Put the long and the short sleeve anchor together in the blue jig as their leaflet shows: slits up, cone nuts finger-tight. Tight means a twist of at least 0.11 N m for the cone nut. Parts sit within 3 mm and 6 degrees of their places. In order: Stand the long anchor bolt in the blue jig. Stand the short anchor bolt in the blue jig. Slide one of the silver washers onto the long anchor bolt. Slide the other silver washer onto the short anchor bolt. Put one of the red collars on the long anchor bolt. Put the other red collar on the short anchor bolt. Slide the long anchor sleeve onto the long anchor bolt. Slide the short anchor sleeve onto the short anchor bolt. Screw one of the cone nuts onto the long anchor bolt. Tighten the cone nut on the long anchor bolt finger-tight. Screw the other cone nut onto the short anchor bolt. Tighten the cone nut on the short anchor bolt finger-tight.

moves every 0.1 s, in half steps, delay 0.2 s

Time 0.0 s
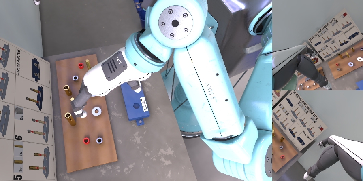C563 R445618387500600500408500461096t515488623i521606624m504606625e467615452 L489603299500600500592500539096t515512623i521394624m504394625e551604272

hold
B498503505
B493512518
B485523535
B478533550
B473540561
B471543565
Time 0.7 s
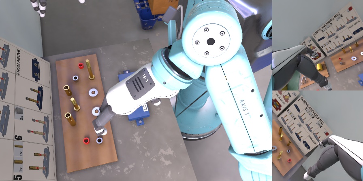C563 R455618367500600500412501452096t515488623i521606624m504606625e472615435 L508603284501600500588500547096t515512623i521394624m504394625e573604264

B472542564
B475538558
B480530547
B486520532
B494509515
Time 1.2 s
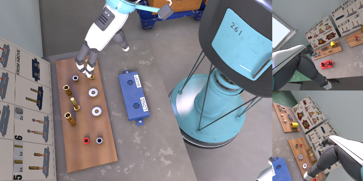C563 R490617326500600501425500434096t515488623i521606624m504606625e490615395 L560603256500600500575500566096t515512623i521394624m504394625e627604251

hold
hold
hold
hold
hold
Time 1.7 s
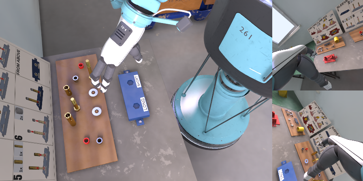C563 R493618322500600500427500432096t515488623i521606624m504606625e492615392 L565603255500600500573500568096t515512623i521394624m504394625e633604251

hold
R495506504500498500500 L472528502508496513500t500499500i500501500m500502500e516508499
R491510509500496500500e491498526 L442558505519492526500t500493501i500507501m500507500e531520498
R487518515500492500500e487494542 L428582522530490541500t500489501i500512501m500512500e533556502
R482522519500490500500e487494552 L425592540536486553500t500485501i500514501m500512500e530600514
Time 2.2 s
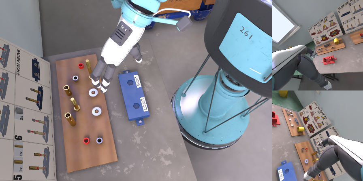C563 R493619323500600500428500431096t515488623i521606624m504606625e492615394 L559609255492599506571502570096t515510624i521397625m504396625e636605251

R478528524500488500500e489498561 L430598553540484561500t500487500i500512500m500512500
R475532529500488500500e493506561 L437596564544484563500t500488500i500511500m500512500
R472534532498486499500 L449590572544484563500t500487500i500511500m500512500
R471536531498484499500 L460586580544484563500t500487500i500512500m500512500
R472536529500486500500 L472578588542484562500t500489500i500512500m500512500
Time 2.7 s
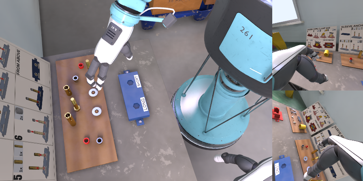C563 R487626329500600500436500423096t515488623i521606624m504606625e489616409 L539632271442574534558509581058t515490624i521417626m504416625e645634259

R476532527500488500500 L482572598542484562500t500491500i500505500m500511500
R478526524500488500500 L491564602542484562500t500498500i500506500m500505500
R482522519500490500500 L503556603538484557500t500498500i500503500m500503500
R488516513500494500500 L518536589530486544500
R490512510500496500500 L528516571521490530500t500493499i500505499m500504499
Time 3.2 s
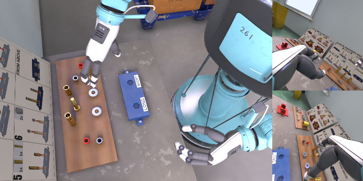C563 R480634336500600500445500416096t515488623i521606624m504606625e490620421 L534648296410517541542503591035t515479624i521429626m504429625e655669299

L520504541511496515500t500499500i500501500m500501500
Lt500499500
Li500498500
L500502500500500500500t500501500m500499500
hold
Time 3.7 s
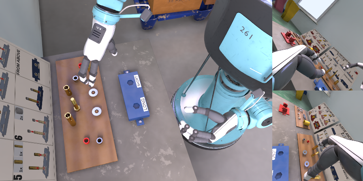C563 R479636337500600500447500415096t515488623i521606624m504606625e491620423 L538649306407500538538500593030t515476624i521431625m504431625e659673320

L500500500
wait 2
Rm500499500
Ri498500500m500485500
Ri496500500m500453485
Ri495500500m501445465
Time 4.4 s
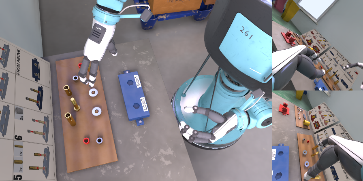C563 R479636337500600500447500415096t515488623i521606624m504603625e491620423 L538649306407500538538500593031t515477624i521430625m504430625e659673320

Rm502458453
Ri498500500m502482464
hold
hold
Rm500499498
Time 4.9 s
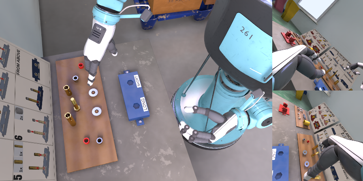C563 R479636337500600500447500415072t515488623i516605624m506544576e491620423 L538649306407500538538500593031t515477624i521430625m504430625e659673320

R495494507t500505501i500495501
R486484517500502500500t500511501i500489501
R467494536500504500500t500512501i500489501
R446522555500508500500t500513500i500488500
R440544563500508500500t500512500i500487500
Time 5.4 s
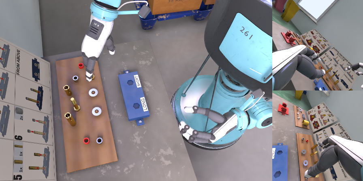C563 R476634341500600500446500416057t515498624i516595625m506543574e491619426 L538649306407500538538500593031t515477624i521430625m504430625e659673320

R448546556499506502500t499513500i499487500
R463540538499504502500t500513500i500487500
R483532517t500512500i500488500
R497522505t500510500i500488500
R500510500t500509500i500496500
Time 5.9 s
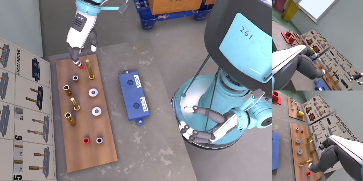C563 R464645353500600499442499419026t515518624i516574625m506543574e495620439 L538649306407500538538500593031t515477624i521430625m504430625e659673320

Rt500508500i500495500
Rt500501499i500496499
Rt501509498i501485497m500500498
Rt500501500i500499500m500501500
R501508498t500505500i500498500m500500499
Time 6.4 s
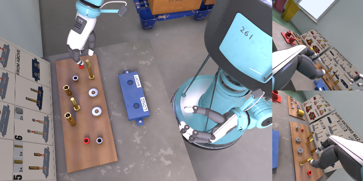C563 R464646353500600500442499419013t515526624i516565624m506543574e495620440 L538649306407500538538500593031t515477624i521430625m504430625e659673320

R501524498501502498500t499500501i499502502m500500501
R501536498t500503501i500498501m500500501
R500536500t500503500i500497500
R500528500t500505500i500494500
R500514500t500505500i500495500
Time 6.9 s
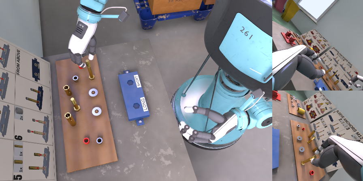C563 R465652352500600500441500419008t515530625i516562626m506543574e496622440 L538649306407500538538500593031t515477624i521430625m504430625e659673320

Rt500504500i500495500
R500500500t500504500i501494500
Rt500502499i500497499
R500502500t500506498i501494498m500500498
Rt501510497i502491496m500500497
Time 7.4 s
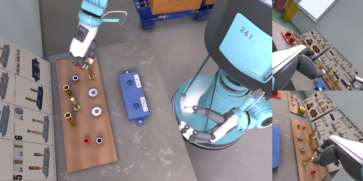C563 R465654352500600500441500419002t515534625i516557626m506544574e496623440 L538649306407500538538500593031t515477624i521430625m504430625e659673320

Rt501510497m500500497
Rt501511497i502491497m500500497
R500492500m500500497
R500476500i501490497m500500497
R514464490i501489496m500500497
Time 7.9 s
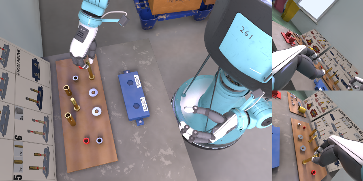C563 R465654352500600500441500419000t515535624i517557626m506544570e496622440 L538649306407500538538500593031t515477624i521430625m504430625e659673320

R540462472502504501500m500500497
R565470453502506501500m500500497
R583484439500506500500e487514439
R591494435500508500500m500500497
R594496434500508500500
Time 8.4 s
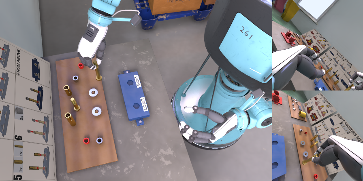C563 R479646342500600500437500422000t515535624i516556625m506544565e493624431 L538649306407500538538500593031t515477624i521430625m504430625e659673320

R594496434500508500500
R590496436500506500500t502511497m500501499
R574502447500506500500
R550510464
R528516481
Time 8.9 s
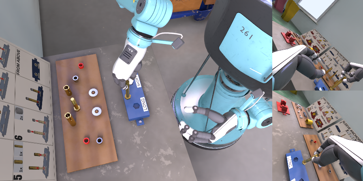C563 R500646327500600500433500426000t515535624i516556625m506545563e494629407 L538649306407500538538500593031t515477624i521430625m504430625e659673320

R510518493
R503516500
hold
hold
hold
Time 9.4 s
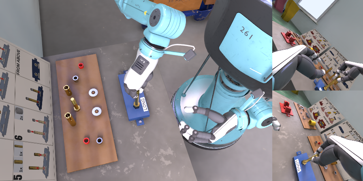C563 R504649325500600500432500426000t515535624i516556625m506545563e495631404 L538649306407500538538500593031t515477624i521430625m504430625e659673320

hold
R500500500500502500500
R497500500
hold
hold
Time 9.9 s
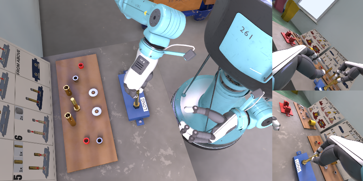C563 R504649325500600500432500427000t515535624i516556625m506545563e495632404 L538649306407500538538500593031t515477624i521430625m504430625e659673320

hold
R502500501500502500500
R503502500500508500500
R503506500500512500500
R501506498499512502500
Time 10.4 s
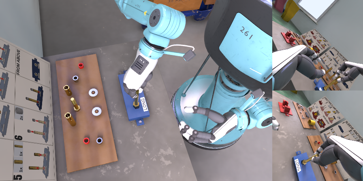C563 R504650325500600500429500429000t515535624i516556625m506545563e495632404 L538649306407500538538500593031t515477624i521430625m504430625e659673320

R500508500
R502508501500502500500
R500510500
R500510500
R500508500
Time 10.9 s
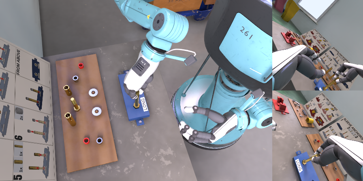C563 R504652325499600500426499433000t515535624i516556625m506545563e496633403 L538649306407500538538500593031t515477624i521430625m504430625e659673320

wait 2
Rt502508498i501493498
Rt501503499i500498499
Rt500499500i500501500
Ri500501500
Rt500498500i500501500
Rt500498500i500502500
Rt500494500i499506500m500500502
Rt500493500i499508500m500501504
Rt500495500m500498507
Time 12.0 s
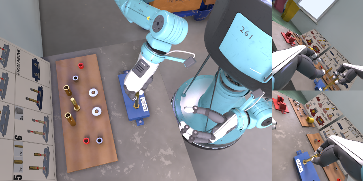C563 R504653325499600500426499433005t515532625i516559626m506545563e496634404 L538649306407500538538500593031t515477624i521430625m504430625e659673320

Rm500499504
Rm500498505
Rm500499504
hold
Rm500500502
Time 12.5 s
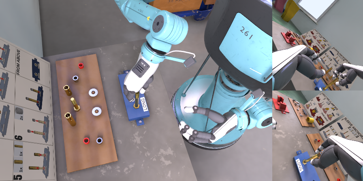C563 R504653325499600500426499433013t515527625i515567626m507543571e496634404 L538649306407500538538500593031t515477624i521430625m504430625e659673320

R500494500m500501502
R500476500
R496456499
R474446499500502500500e484466491
R448450497
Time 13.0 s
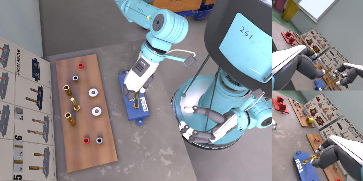C563 R504649325499600500426499433014t515526625i515567626m507543574e496632402 L538649306407500538538500593031t515477624i521430625m504430625e659673320

R418478498500504500500
R397506496500504500500
R386522497500504500500
R386524497498506499500
R387524496
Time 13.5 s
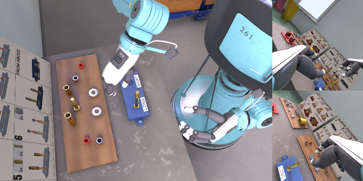C563 R485643324500600501424500435014t515526625i515567626m507543574e493626406 L538649306407500538538500593031t515477624i521430625m504430625e659673320

R392524497499504502500
R409524497499504502500
R432524498499504502500
R464524499
R488524499
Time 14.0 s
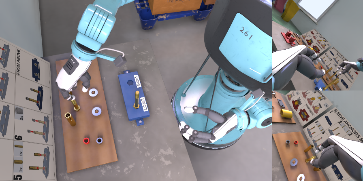C563 R458650323501600500422501438014t515526625i515567626m507543574e492625405 L538649306407500538538500593031t515477624i521430625m504430625e659673320

R498516499
hold
hold
hold
R500516500t500506500i500494500
R501532498
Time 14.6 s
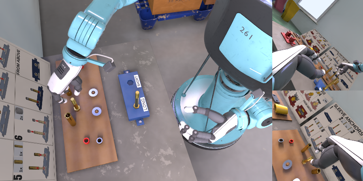C563 R455653323500600500421500438014t515526625i515567626m507543574e493626406 L538649306407500538538500593031t515477624i521430625m504430625e659673320

R501538498t500506500i500493500
R500534500t500505500i501493500e503508507
R500522500t500505500i501493500
Rt500505500i501493500
Rt500503499i500496499
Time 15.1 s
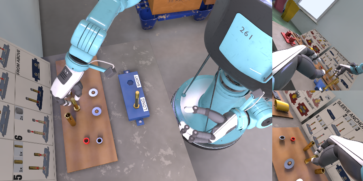C563 R455661323500600500421500438002t515534625i516558626m507544574e494629407 L538649306407500538538500593031t515477624i521430625m504430625e659673320

R500502500t501507498i501493497m500500498
Rt501510496i502489495m500500497
Rt502513495m500500497
Rm500500497
Rt501511497i502490496m500500497
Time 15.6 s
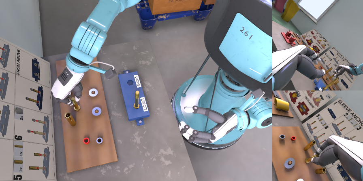C563 R455661323500600500421500438000t515534625i516555626m507544572e494629407 L538649306407500538538500593031t515477624i521430625m504430625e659673320

R500498500m500500497
R502484501
R507466505500498500500m500500497
R532458518500492500500
R562460534500484500500
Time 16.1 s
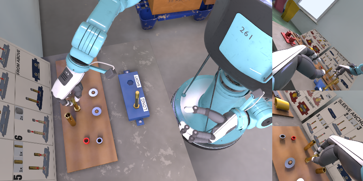C563 R455659323500600500421500438000t515535624i516557626m507544568e493628407 L538649306407500538538500593031t515477624i521430625m504430625e659673320

R587472547500478500500m500500497
R601482555500474500500
R606488558501474498500
R606488558501474498500m500501498e506488568
R604490557501472498500e507482566
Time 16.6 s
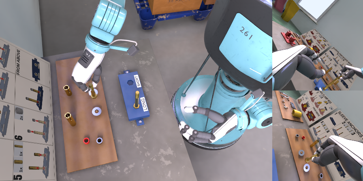C563 R478651335499600499435499424000t515535624i516557626m507544564e493628423 L538649306407500538538500593031t515477624i521430625m504430625e659673320

R597498554501472498500
R569516537502480497500
R538534520
R514534508
R503524502
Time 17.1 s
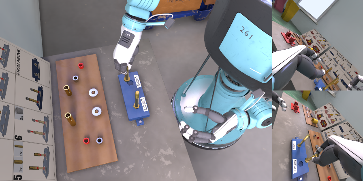C563 R498652346499600500450500413000t515535624i516557626m507545563e496626436 L538649306407500538538500593031t515477624i521430625m504430625e659673320

R500512500
hold
hold
hold
R500502500502502501500
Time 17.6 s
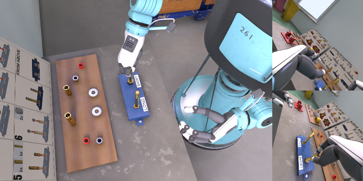C563 R498657347500600500450500413000t515535624i516557626m507545563e497627437 L538649306407500538538500593031t515477624i521430625m504430625e659673320

R500504500500508503500
R500506500500510503500
R500508500
R500508500502504501500
R500508500
R500510500t502510497
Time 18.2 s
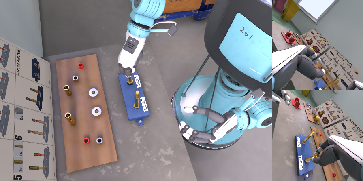C563 R498658347499600501446500416000t515535624i516557626m507545563e497628436 L538649306407500538538500593031t515477624i521430625m504430625e659673320

R500510500
R500508500
hold
hold
Rt502510497
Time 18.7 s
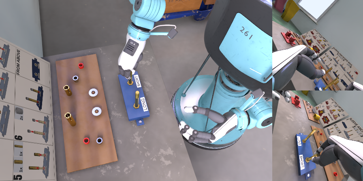C563 R498660347498600502445500417000t515535624i516557626m507545563e497629436 L538649306407500538538500593031t515477624i521430625m504430625e659673320

Rt502504499i500497499m500500501
Rt501489502i499517502m500500502
Rt500471502i499530502m500500504
Rt499456499i498544498m500499506
Rt499463497i500532497m500499509
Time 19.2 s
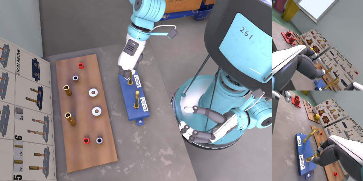C563 R498660347498600502445500417018t516525626i515571628m507545565e497629436 L538649306407500538538500593031t515477624i521430625m504430625e659673320

Ri501520496
Rt500491498i501507498m499500505
hold
hold
R500480500t500503501i500497501
R498460499t500509501i500491501
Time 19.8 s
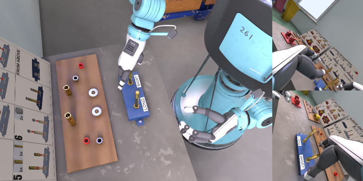C563 R498660347498600502445500417072t515488623i516605624m506544574e497629436 L538649306407500538538500593031t515477624i521430625m504430625e659673320

R488448489496500495500t500514501i500488501
R474454474493500490500t500513499i500489499
R455490456490500483500t500510495i500488491
R441528441485500480500t500510489i500486484
R433550435483500478500t500511484i500489484
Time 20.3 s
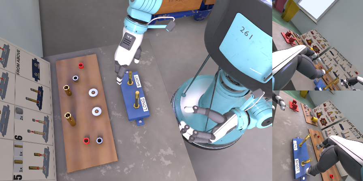C563 R495651343503600498445500417050t516503624i516591625m506544574e495627432 L538649306407500538538500593031t515477624i521430625m504430625e659673320

R432552434483502478500t501510487i501491491
R433552435482502477500t500507492i500497497
R438552439483502478500i501497499
R450548452487502483500t500503499
R464540467490500490500i500497499m500500499
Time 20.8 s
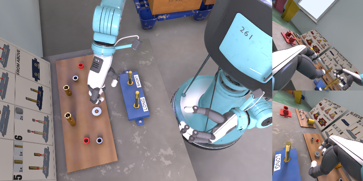C563 R479663325525596484445501417027t516518607i516575608m506544574e497635420 L538649306407500538538500593031t515477624i521430625m504430625e659673320

R482530484493500495500i500499500m501500500
R493524495i500499500
R498514499i500501501
hold
hold
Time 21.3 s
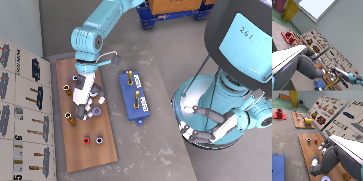C563 R473671319532592479445500417023t516520606i517573607m507544574e498638416 L538649306407500538538500593031t515477624i521430625m504430625e659673320

hold
R500518500502502501500t500503500i500497500
R500534500t501505500i501495500
R500528500i501495500
R500510500t500503500i500495500
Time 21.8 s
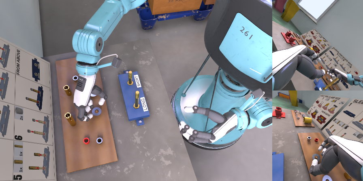C563 R473675319531593479444500417020t517522606i517571608m507544574e499639416 L538649306407500538538500593031t515477624i521430625m504430625e659673320

R500502500t500502500i500495500
Rt500502500i500495500
Rt500499500i500499500
Rt500500499i501498499m499500499
Rt500502499i501497498m500500497
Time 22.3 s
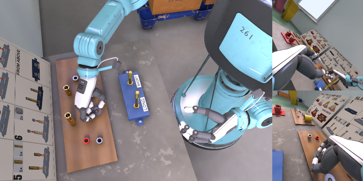C563 R472676319531593479444500417015t517525607i517565608m507544574e499639416 L538649306407500538538500593031t515477624i521430625m504430625e659673320

hold
Rt500504499i500496499m500500497
Rm500500497
R500498500t500502499i500497499m500500497
R500488500t500501499m500500497
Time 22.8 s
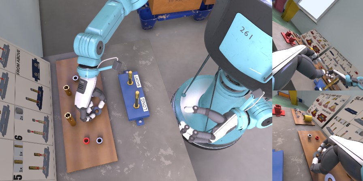C563 R472676319531593479444500417014t517526607i517565608m506544570e499639416 L538649306407500538538500593031t515477624i521430625m504430625e659673320

R503474500
R513452502500502500500
R530438506e487478518
R555434510500504500500
R575436512501506498500
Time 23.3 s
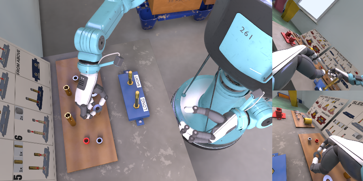C563 R475667320530593479443500418014t517526607i517565608m506544567e497637418 L538649306407500538538500593031t515477624i521430625m504430625e659673320

R584434513500506500500
R584436513498506499500t500501499
R581440514500506497500t500502499i501496499
R572448512501506498500m500500499
R553468508m500500498
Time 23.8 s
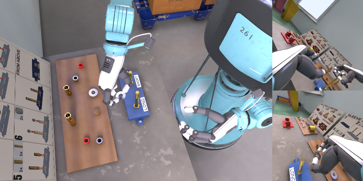C563 R496650323529593476438500422014t517526606i517565608m506544567e496634422 L538649306407500538538500593031t515477624i521430625m504430625e659673320

R534490504501502498500
R515508503m500501498
R504514501t500500499i500497498m500500499
R500510500m500500501
R500504500m500500502
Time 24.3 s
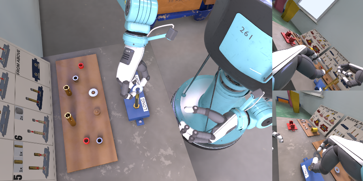C563 R504648325529593476436500423013t517526606i518565608m506544565e496634421 L538649306407500538538500593031t515477624i521430625m504430625e659673320

Rm500500502
Rm500500502
hold
R500500500501500506500
R500502500505500511500
R501502498509500519500
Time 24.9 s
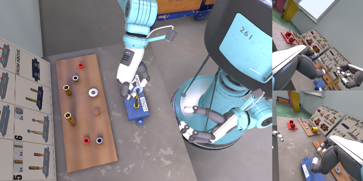C563 R504648325529593476436500423014t517526606i517565608m506544568e496634421 L538649306407500538538500593031t515477624i521430625m504430625e659673320

R502504497511500523500
R502504497513500524500
R501504498511500523500
R501504498509500519500
R500504500507500515500
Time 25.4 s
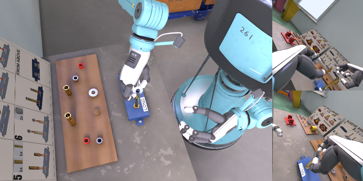C563 R504649324509598485437494423014t517526606i517565608m506544568e495633415 L538649306407500538538500593031t515477624i521430625m504430625e659673320

R500506500
R500510500
R500514500
R500514500498500496500
R500518500495500489500
